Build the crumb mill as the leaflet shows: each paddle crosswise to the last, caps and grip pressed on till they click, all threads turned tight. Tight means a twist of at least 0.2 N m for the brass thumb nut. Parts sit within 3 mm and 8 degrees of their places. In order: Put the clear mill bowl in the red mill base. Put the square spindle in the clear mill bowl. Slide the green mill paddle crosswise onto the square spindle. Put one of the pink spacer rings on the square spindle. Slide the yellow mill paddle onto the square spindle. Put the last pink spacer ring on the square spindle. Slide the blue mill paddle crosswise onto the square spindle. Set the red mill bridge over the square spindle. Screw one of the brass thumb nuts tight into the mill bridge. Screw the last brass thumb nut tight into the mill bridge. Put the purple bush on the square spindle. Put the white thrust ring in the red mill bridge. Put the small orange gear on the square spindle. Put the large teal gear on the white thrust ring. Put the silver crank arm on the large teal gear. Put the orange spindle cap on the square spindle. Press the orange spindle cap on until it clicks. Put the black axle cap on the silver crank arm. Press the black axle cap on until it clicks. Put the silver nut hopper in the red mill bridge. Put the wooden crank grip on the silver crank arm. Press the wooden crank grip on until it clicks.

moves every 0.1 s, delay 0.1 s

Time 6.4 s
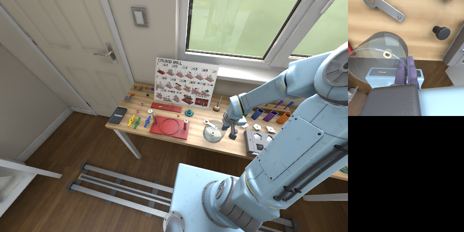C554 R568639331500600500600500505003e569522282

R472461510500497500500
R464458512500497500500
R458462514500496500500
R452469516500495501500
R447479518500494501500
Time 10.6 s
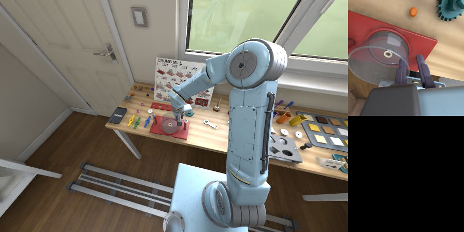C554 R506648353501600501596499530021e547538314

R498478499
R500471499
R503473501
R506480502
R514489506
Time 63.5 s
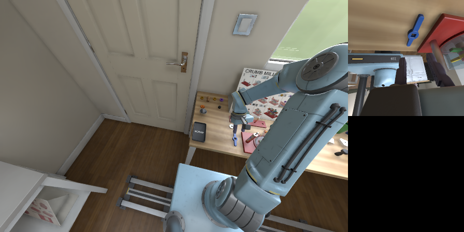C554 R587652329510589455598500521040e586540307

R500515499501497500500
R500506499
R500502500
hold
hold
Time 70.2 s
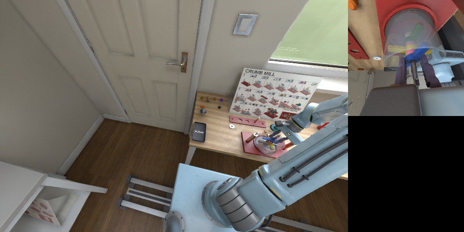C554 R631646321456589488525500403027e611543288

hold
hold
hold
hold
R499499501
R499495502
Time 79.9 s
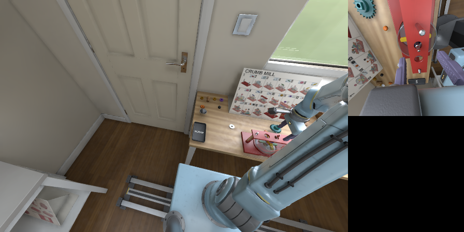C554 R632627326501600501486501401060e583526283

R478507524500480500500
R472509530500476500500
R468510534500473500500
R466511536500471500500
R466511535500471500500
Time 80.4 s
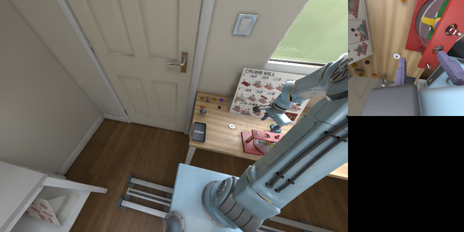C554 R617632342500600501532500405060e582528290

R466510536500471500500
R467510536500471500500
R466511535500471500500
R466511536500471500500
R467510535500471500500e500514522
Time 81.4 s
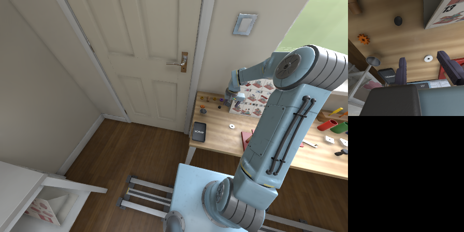C554 R580644381500600499599500487060e579544316

R479513537501472500500
R486517540501471500500
R492520542500472500500
R498521540500475500500
R504519534501479500500
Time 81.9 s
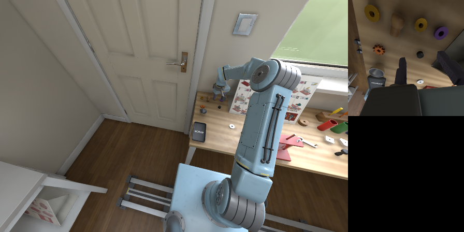C554 R573653403500600499592500539060e579562332

R505513524501485500500
R504509516500490500500
R502504508
R501502502500499500500
hold
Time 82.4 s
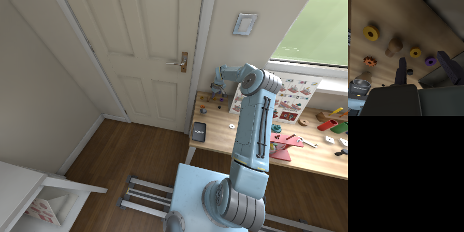C554 R574658410500600499584500554060e579571337

hold
hold
R502503501500504500478
R503507501500509500500
R503513501500511500500
R503517501500510500500
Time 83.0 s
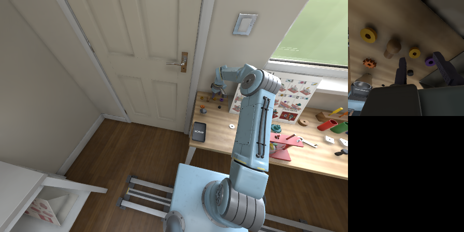C554 R575660411500600500589500547040e579572338

R503516501500507500500
R503511501
R501506500
hold
R500500500
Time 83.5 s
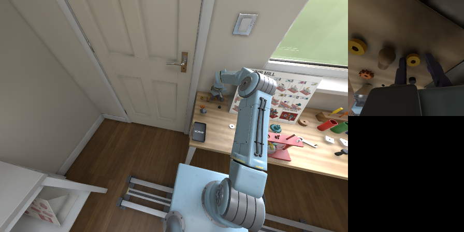C554 R576666411500600500592500539038e579576339

hold
hold
hold
R500500500500500500462
hold
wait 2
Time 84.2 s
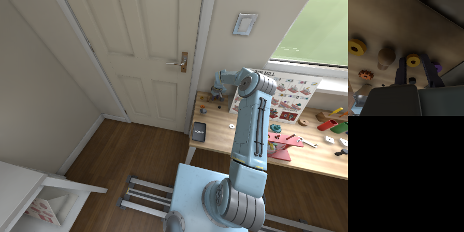C554 R576666411500600500592500539026e579575339

hold
hold
R500496499
R499490498500499500500
R498485493500496500500
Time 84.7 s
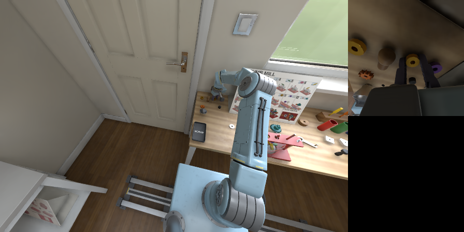C554 R576665411500600500592500539026e579574339

R497484484500493500500
R498483473500489500500
R502481465500484500500e513467474
R508480457500481500500e518464468
R516480451500478500500e520464463
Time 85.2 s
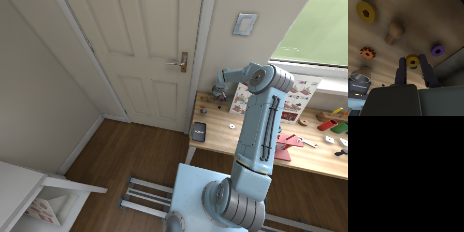C554 R576655398500600500582500558026e585558327

R520481448499476500500e519465459
R522480445499475500500e518467456
R522479444500475500500e516468453
R523479443500475500500e514470450
R523480444499475500500e510473449
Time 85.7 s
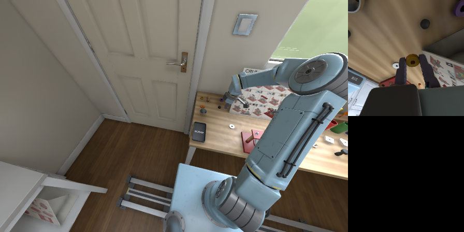C554 R587645368500600501548500588026e594540302

R523479443499474500500e506475448
R522480445499475500500e502477448
R521481447499476500500e498479450
R520481449499477500500e493481452
R519482452499479500500e489483456
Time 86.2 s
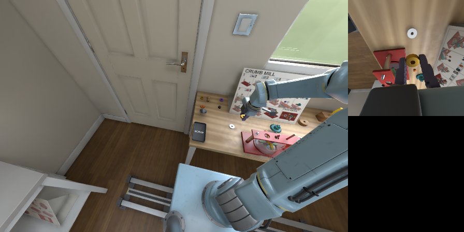C554 R599634338500600500502500600026e593528274

R518484456499480500500
R515488465499483500500
R511494476500488500500
R506503487500493500500
R503508493500496500500
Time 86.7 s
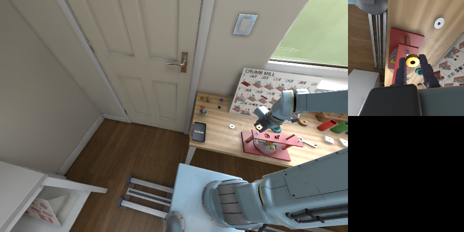C554 R607628320501600500472500596026e588523261

R501506498
R501502499
hold
hold
hold
R505503502
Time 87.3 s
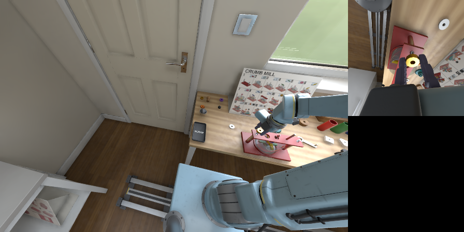C554 R607630318501600500470500595026e590523261

R509507503
R507510502
R502510501
R500509501
R500509500
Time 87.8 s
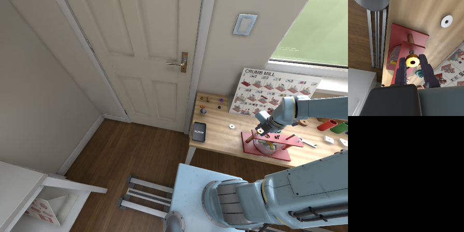C554 R610634319500600500470500595026e595526263

hold
hold
R501500500
hold
R501500500500504500500
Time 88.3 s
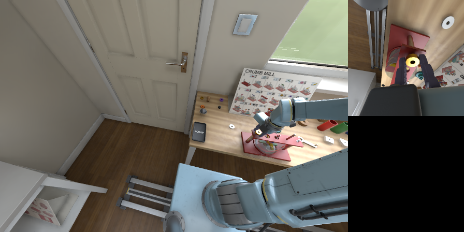C554 R610636319500600500470500595026e596526264

R498500499500523500500
R496500499500543500500
R495500500501553500500
R495500501501555500500
R496500503501555500500
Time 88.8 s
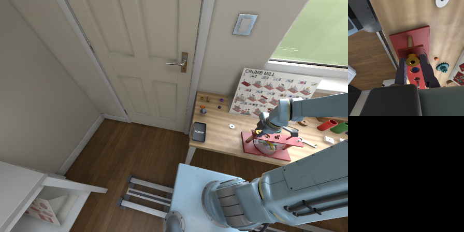C554 R608636319500600500542500591026e589524268

R496500504501555500500
R497500505501555500500
R498500505501555500500
R500500506501555500500
R501500506500554500500
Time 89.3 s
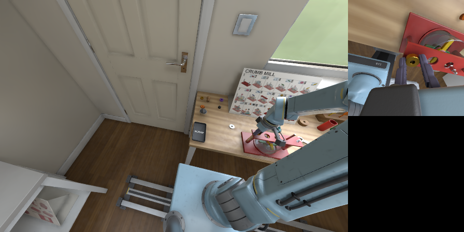C554 R606636322500600500599500511026e583523273

R502500506500555500500e495501508
R503500506500556500500e496501507
R504500505500554500500
R505500504501555500500
R506500503501555500500
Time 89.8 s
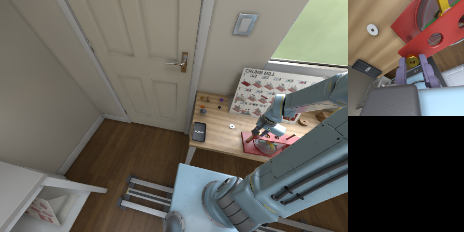C554 R607636325500600500560500420026e580523278

R507500502500554500500
R507500501501554500500
R507500500501555500500
R507500498501556501500
R506500497501554501500
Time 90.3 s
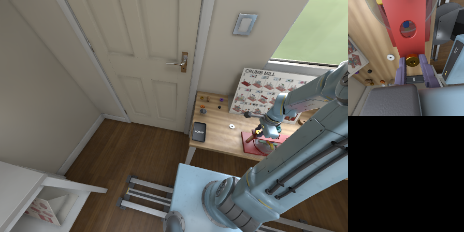C554 R610636325500600500463500407026e577524282

R506500496501555500500
R505500495500554500500
R504500494500555500500e495500503
R503500494500555500500
R501500494501555500500
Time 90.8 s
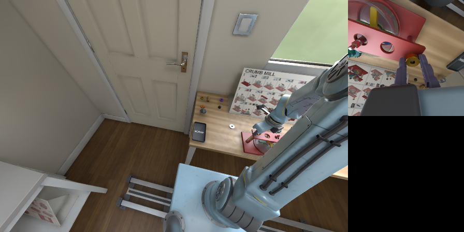C554 R612636323500600500401500484026e573524284

R500500494501555500500
R499500494500554501500
R498500495500551501500
R498500497500532500500
hold
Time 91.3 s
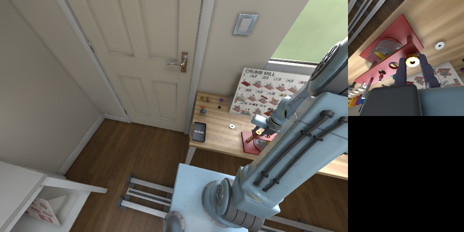C554 R611636320500600500425500566026e568524287

R500500500501502500500
hold
R500500500500500500500
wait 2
R500500500500500500510
R500500500500500500508
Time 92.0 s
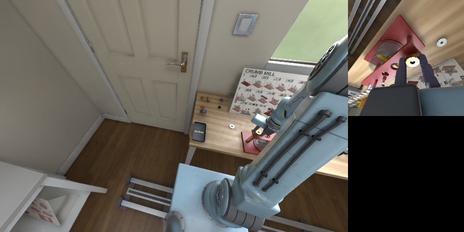C554 R611636320500600500426500568026e568524287

hold
hold
R501500500500496500500
R503500502500476500500
R505500504500456500500
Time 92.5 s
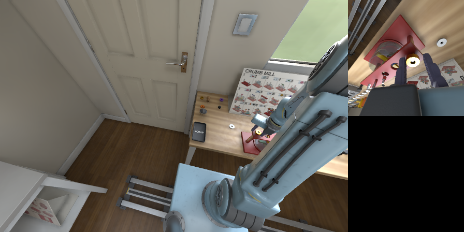C554 R612636320501600500422500563034e569524286

R504500505500446500500
R502500507500445500500e512500494
R500500507499444500500e512500494
R498499507499445499500
R496500507500445499500
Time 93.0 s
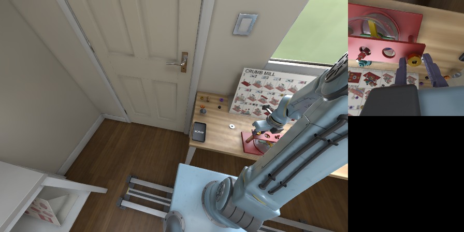C554 R613636323500600500406500467034e575524284

R495500506500445500500
R495500505499444500500
R493500504499444500500
R492500502500444500500
R493500500500444500500
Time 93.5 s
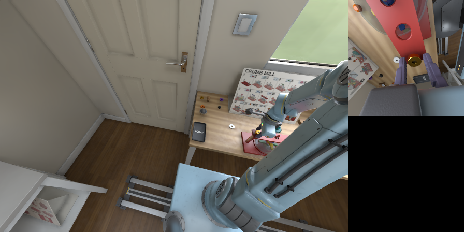C554 R610636326500600500481500402034e578524281

R493500498500444499500
R493500497500444499500e507499490
R493500496499444500500
R495500495499444500500
R496500494500444500500
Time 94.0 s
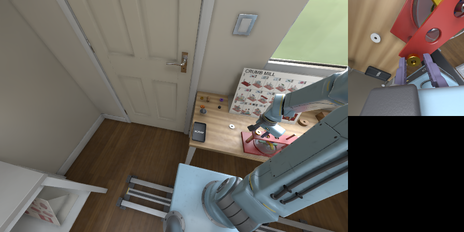C554 R606636325500600500576500435034e581523277

R498500492500445500500
R499501492500446499500
R500500493500446499500
R502500493499447500500
R503500493499447500500e512502489
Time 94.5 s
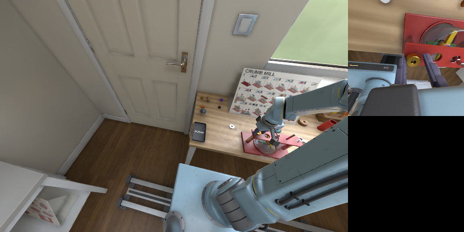C554 R605636321500600500595500531034e584523271

R504500494500447500500
R505500495500447500500
R506500497500446500500
R508500498499445500500
R508500499499444500500
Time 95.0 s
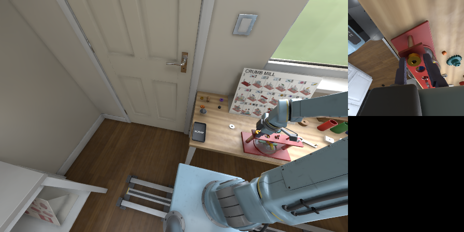C554 R608636318500600500525500597034e591525266

R508501501500445500500
R507500502500445500500e523510488
R505500505500446500500
R503500505500460500500
R501500502500484500500
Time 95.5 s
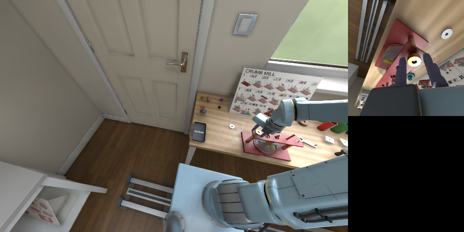C554 R611636320500600500431500572034e602529261

hold
hold
R500500500500500500466
hold
hold
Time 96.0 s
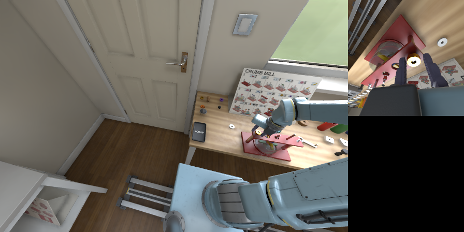C554 R612636320500600500426500567029e602529261

hold
hold
hold
R501500499499502500500
R500500498499517500500
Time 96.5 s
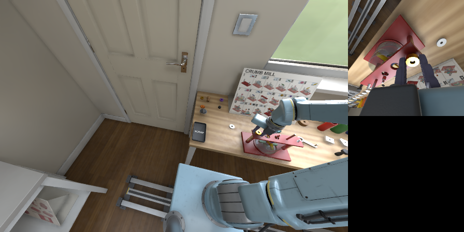C554 R611636320500600501426500567026e602529261

R497500496500539500500
R496500496500553500500
R495500497500556500500
R494500499500556500500
R494500500501556500500
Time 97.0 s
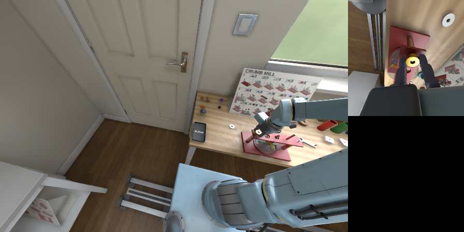C554 R609636319500600500496500600026e593525266

R495500502501556500500
R495500503500555500500
R496500504500555500500
R497500505501556500500
R498500506501557500500
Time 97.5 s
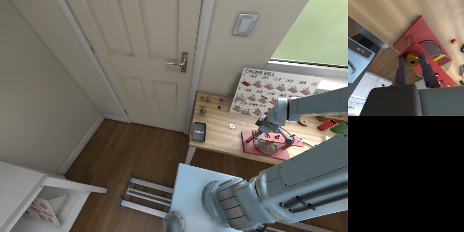C554 R606636320500600500585500553026e585523271

R499500506500556500500
R501500507500556500500
R502500506501555500500
R504500506501556500500
R505500505500556500500e497501508
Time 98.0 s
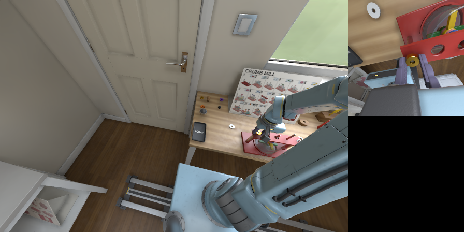C554 R606636324500600500583500444026e580523277

R506500504500555500500e498501507
R506500503501555500500
R507500502501556500500
R507500501501555500500
R507500499501556500500
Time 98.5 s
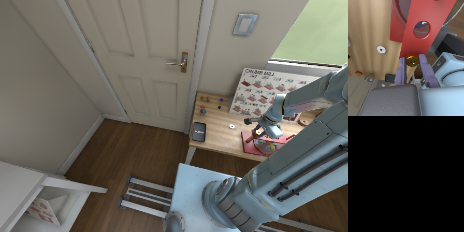C554 R609636325500600500504500400026e578524281

R507500498501556501500
R506500497501555501500
R506500495501556500500
R505500494500555500500
R503500494500556500500
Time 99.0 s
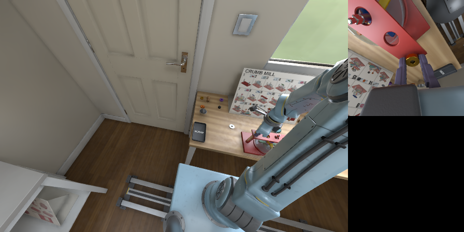C554 R612637324500600500415500447026e574524284

R502500493500556500500
R501500493500557500500e493500502
R499500493500556500500
R498500494501554500500
R498500496501539500500
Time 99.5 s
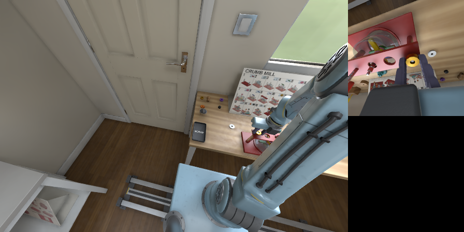C554 R612636321500600500412500547026e569524286

R499500498500517500500
hold
hold
R500500500500499500510
R500500500500499500508
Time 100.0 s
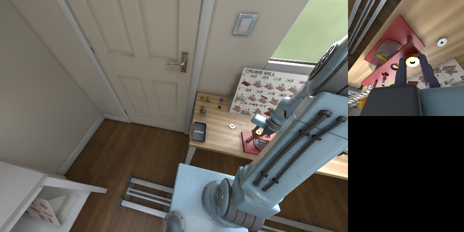C554 R611636320501600500426500568026e568524287

hold
hold
R500500500
R502500501500484500500
R504500503500461500500
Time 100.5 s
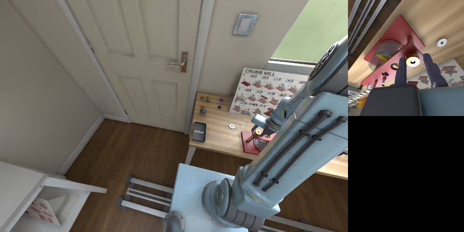C554 R611636320501600500424500565034e569524287

R505500505500448500500
R503500507500445500500
R500500507499444500500
R499500507499443499500
R497500507500444499500e511500494
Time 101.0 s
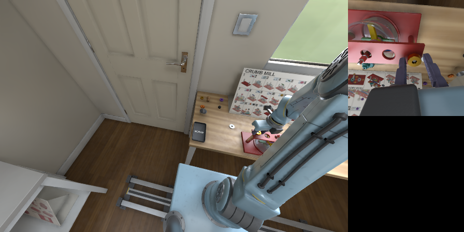C554 R613636323500600500404500474034e574524285

R496500506500444500500
R495500505500445500500
R493500505499445500500
R493500502499445500500
R493500501500444500500
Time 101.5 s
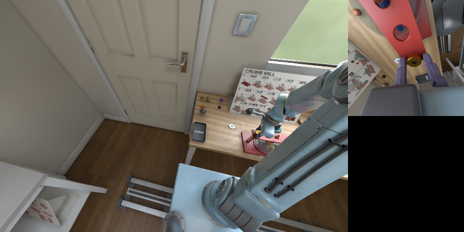C554 R610637326500600500475500403034e578524282

R492500499500445500500
R492500498500445499500
R494500496500445499500
R495500495499444500500
R496500494499445500500e508500489
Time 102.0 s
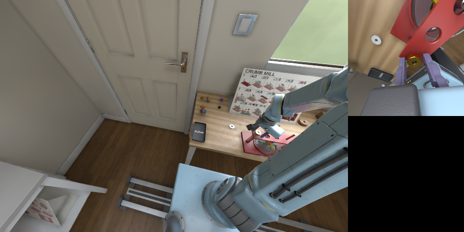C554 R606637325500600500571500430034e580524278

R496501493500444500500e508500487
R498500492500444500500e508500488
R500500493500445500500
R502500493500445500500
R503500493500447499500
